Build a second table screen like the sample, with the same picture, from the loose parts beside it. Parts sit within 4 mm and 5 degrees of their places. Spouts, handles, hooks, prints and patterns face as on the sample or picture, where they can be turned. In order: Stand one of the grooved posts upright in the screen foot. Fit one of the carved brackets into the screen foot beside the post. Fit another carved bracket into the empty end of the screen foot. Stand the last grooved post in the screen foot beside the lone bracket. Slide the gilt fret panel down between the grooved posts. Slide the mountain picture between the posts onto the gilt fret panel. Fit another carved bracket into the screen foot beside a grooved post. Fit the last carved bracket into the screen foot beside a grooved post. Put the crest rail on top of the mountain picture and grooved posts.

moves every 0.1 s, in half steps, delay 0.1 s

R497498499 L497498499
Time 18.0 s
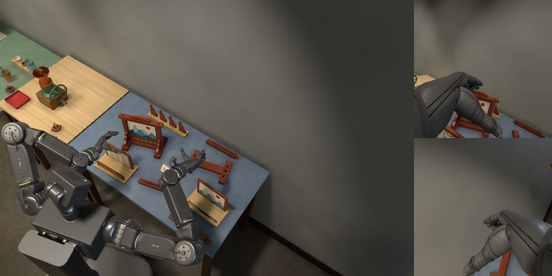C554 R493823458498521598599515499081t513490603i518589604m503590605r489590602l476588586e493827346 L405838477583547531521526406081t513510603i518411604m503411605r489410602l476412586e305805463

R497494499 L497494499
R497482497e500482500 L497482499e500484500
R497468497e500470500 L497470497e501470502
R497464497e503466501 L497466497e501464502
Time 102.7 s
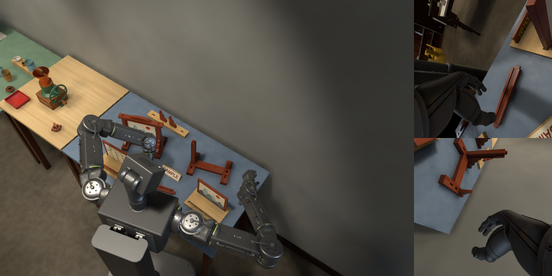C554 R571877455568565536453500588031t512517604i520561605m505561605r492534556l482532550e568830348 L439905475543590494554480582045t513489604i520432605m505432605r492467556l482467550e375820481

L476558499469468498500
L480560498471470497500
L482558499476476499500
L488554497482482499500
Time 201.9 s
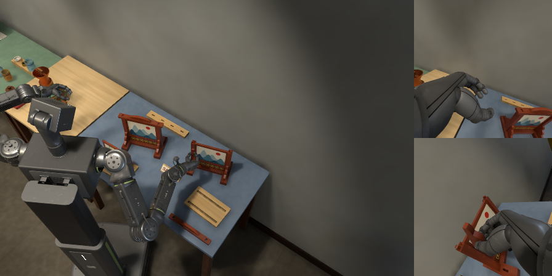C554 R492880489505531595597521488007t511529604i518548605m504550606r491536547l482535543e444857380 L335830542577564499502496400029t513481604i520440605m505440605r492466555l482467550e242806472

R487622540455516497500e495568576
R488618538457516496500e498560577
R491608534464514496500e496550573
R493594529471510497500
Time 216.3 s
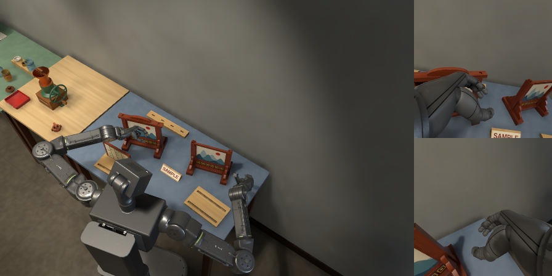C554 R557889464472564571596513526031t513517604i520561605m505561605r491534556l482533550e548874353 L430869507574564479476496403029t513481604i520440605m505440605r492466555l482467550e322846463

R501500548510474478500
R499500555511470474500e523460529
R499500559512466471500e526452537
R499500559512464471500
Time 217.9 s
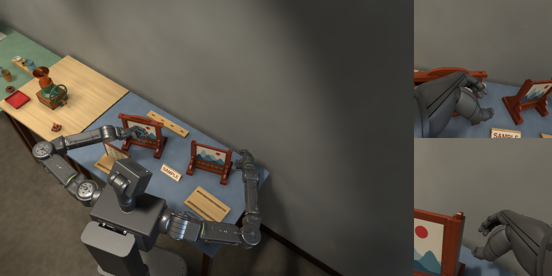C554 R553888496462578550537463585031t513517604i520561605m505561605r491534556l482533550e555870380 L430870507574564479476496403029t513481604i520440605m505440605r492466555l482467550e322846463

R485488537501462471500
R485488537501462471500
R486490534501460471500
R487492530500460474500
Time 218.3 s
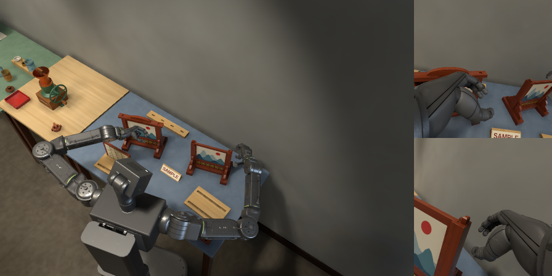C554 R551887502465584542510459591031t513517604i520561605m505561605r491534556l482533550e553873391 L430870507574564479476496403029t513481604i520440605m505440605r492466555l482467550e322846463

R487494525501460476500
R486496519501460476500
R487498510500458478500
R486500504500458480500
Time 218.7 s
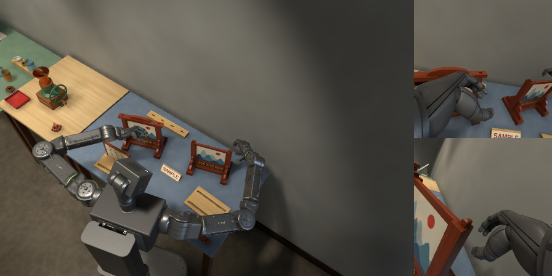C554 R549886506468589533483460590031t513517604i520561605m505561605r491534556l482533550e551874401 L430870507574564479476496403029t513481604i520440605m505440605r492466555l482467550e322846463

R487500499498458481500
R487502499499458483500
R488506498499460483500
R489514500500464485500
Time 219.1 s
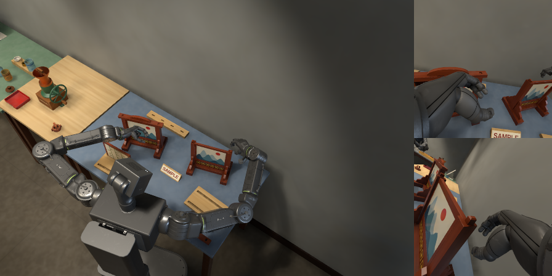C554 R548887506470592525457463583031t513517604i520561605m505561605r491534556l482533550e548872409 L430870507574564479476496403029t513481604i520440605m505440605r492466555l482467550e322846463

R489522500499472487500e489488531
R491526499499482492500e493490520
R495524498500490496500e498494510
R497520499499496498500e498496505
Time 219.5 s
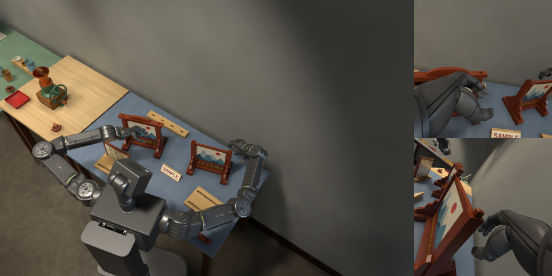C554 R546891506472594521445467576031t513517604i520561605m505561605r491534556l482533550e547871412 L430870507574564479476496403029t513481604i520440605m505440605r492466555l482467550e322846463

R497514499e499498503
hold
hold
hold
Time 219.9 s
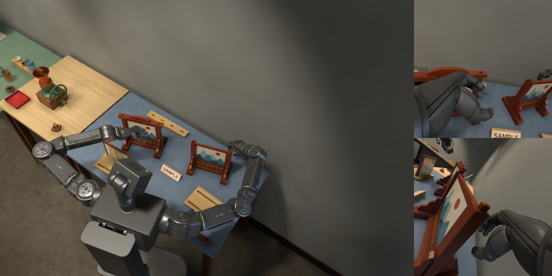C554 R546893506473594521444467576031t513517604i520561605m505561605r491534556l482533550e547870412 L430870507574564479476496403029t513481604i520440605m505440605r492466555l482467550e322846463

R499506498
R499516498
R497532499
R496546500
R496556500
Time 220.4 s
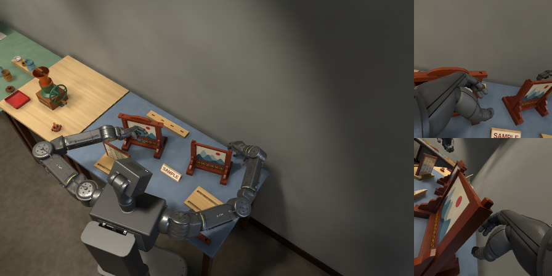C554 R546897506473594520444467576031t513517604i520561605m505561605r491534556l482533550e547872413 L430870507574564479476496403029t513481604i520440605m505440605r492466555l482467550e322846463

R496558500
R496548500
R496534500
R497518499
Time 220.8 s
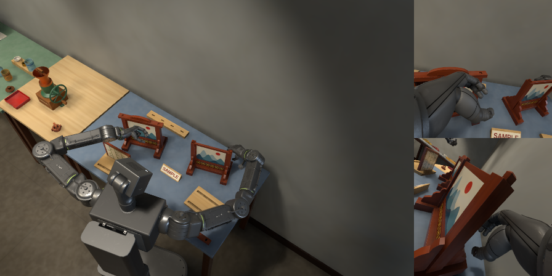C554 R545906507472594520444467576031t513517604i520561605m505561605r491534556l482533550e545876413 L430870507574564479476496403029t513481604i520440605m505440605r492466555l482467550e322846463

hold
hold
hold
hold
Rt513504500i501509501m500504501r500500501
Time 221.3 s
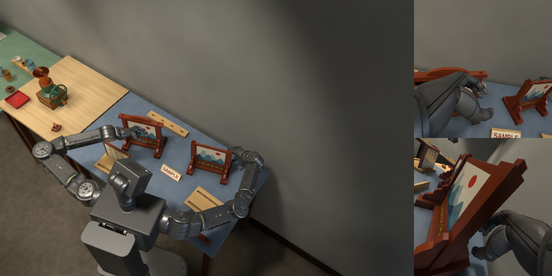C554 R545908507473594520444467576031t513517604i520561605m505561605r491534556l482533550e545876413 L430870507574564479476496403029t513481604i520440605m505440605r492466555l482467550e322846463

Rt534522494i502527497m500522503r500500514l500499505
Rt543540481i502544488m500543498r497523541l497505524
Rt532553467i502547478m499555485r493566539l490533537
Rt506558459i501530483m498544479r494583514l481562521
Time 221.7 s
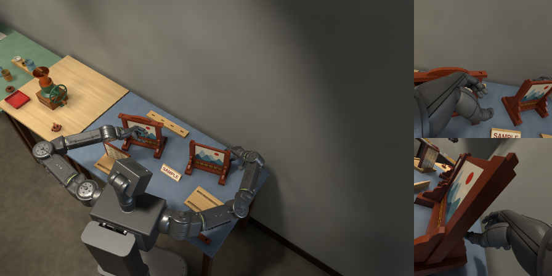C554 R546908507472594520444467576042t558548591i522603596m505602605r489553596l480538575e545876413 L430870507574564479476496403029t513481604i520440605m505440605r492466555l482467550e322846463

Rt491538472m498522486r497564490l485563499
Rt490516488i500505495m499509492l494534491
Rt496503498i497494506m500497502r500508493l500510494
Rt497490507i492470519m499465516r500485509l501496503
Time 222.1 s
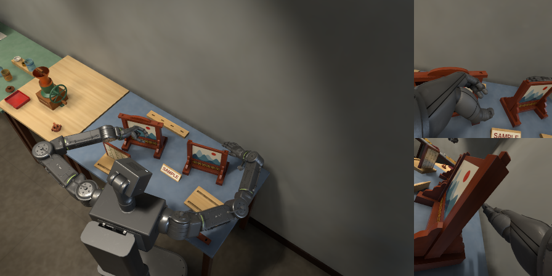C554 R545908507473594520444467576023t550585564i522616586m504625590r486617587l465596578e545876413 L430870507574564479476496403029t513481604i520440605m505440605r492466555l482467550e322846463

Rt490477510i492441522m500426504r503441511l506470510
Rt481466507i495435513m501421473r506420483l513442495
Rt474463497i499452501m502448458r506436461l514443471
Rt480473496r503473459l505466466
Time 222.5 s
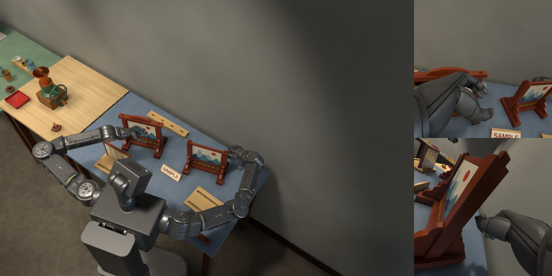C554 R545908507473594520444467576000t531554573i514549607m504540575r491538577l477541576e545876413 L430870507574564479476496403029t513481604i520440605m505440605r492466555l482467550e322846463

Rt487484495i501493498l503491475
Rt493493498i500499500m500499496l503500491
R499500498r500500498l502500496
R494506496t499500498
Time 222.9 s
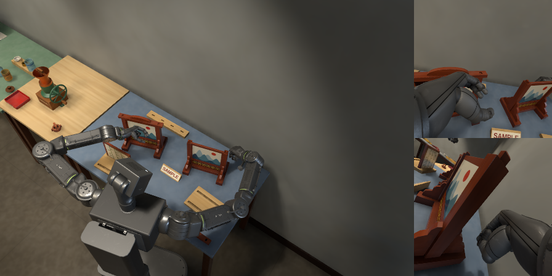C554 R545908507473594520444467576000t519537569i514541605m505537562r491534556l481532551e545876413 L430870507574564479476496403029t513481604i520440605m505440605r492466555l482467550e322846463

R488516497t499500498
R479530496
R472542496
R472548495
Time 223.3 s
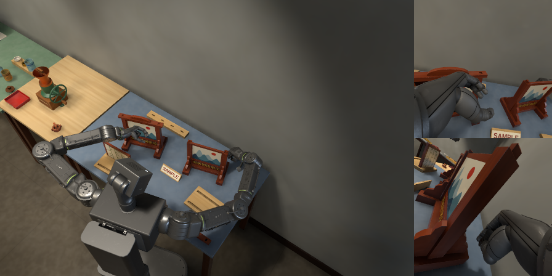C554 R542912506473594520444467576000t518537567i514541605m505536562r491534556l482532550e544879412 L430870507574564479476496403029t513481604i520440605m505440605r492466555l482467550e322846463

R476544495
R488534497
R495526498
R499522498
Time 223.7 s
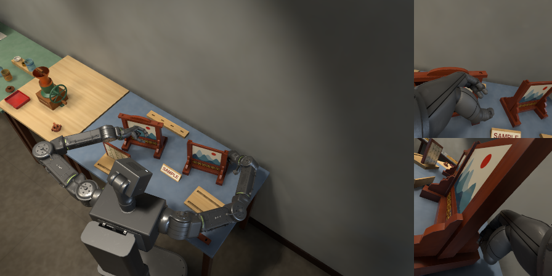C554 R540919506472594521444467576000t518537567i514541605m505536562r491534556l482532550e543882411 L430870507574564479476496403029t513481604i520440605m505440605r492466555l482467550e322846463

R499520498
R499522498i500499500
R499522498
R499522498i501497499
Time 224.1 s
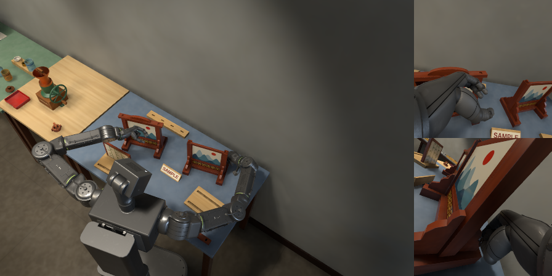C554 R540919506472594521444466576000t518537567i514542605m505536562r491534556l482532550e542882412 L429869507574564479476496403029t513481604i520440605m505440605r492466555l482467550e322846463

hold
R501514497
R500504496i500497499
R504488494
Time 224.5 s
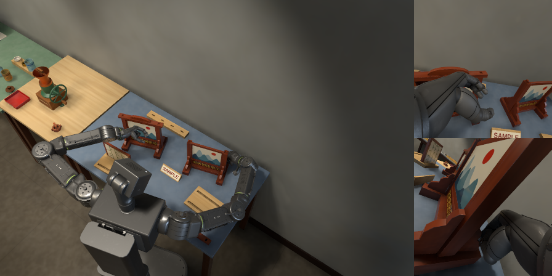C554 R540919507472594521444466576000t518537567i514542605m505536562r491534556l482532550e542882412 L429870507574564479476496403029t513481604i520440605m505440605r492466555l482467550e322846463

R508470494e512482497
R518450497i500497499e514472503
R525436498
R526442500i500501500
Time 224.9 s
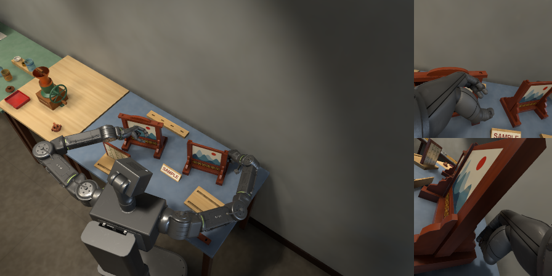C554 R542913506473594520444467576000t518537567i515539604m505536562r491534556l482532550e544879412 L430870507574564479476496403029t513481604i520440605m505440605r492466555l482467550e322846463

R520456500
R511474500
hold
hold
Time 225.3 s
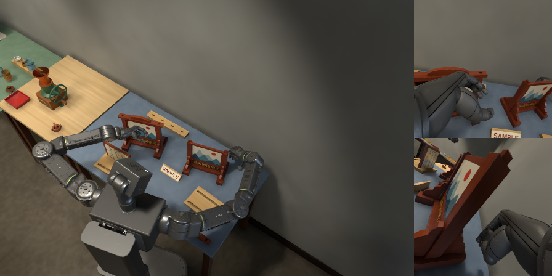C554 R545908507473594520444467576000t517537567i515538604m505536562r491534556l482532550e545876413 L430870507574564479476496403029t513481604i520440605m505440605r492466555l482467550e322846463

hold
R499498498
hold
R497504497
R492512497
R483524496
